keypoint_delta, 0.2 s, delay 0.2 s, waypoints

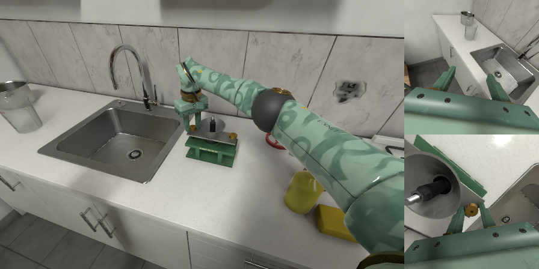R -36 395 551, 1 100 1, -83 1 -55, 34. L -478 229 209, -46 50 73, 84 -1 54, 72. Base. Head -28 38. Camera 1399, 0 62 79, 100 0 0

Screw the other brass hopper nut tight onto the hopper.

R500495499496499500504500504 L499500500499500497506500504 B500500500
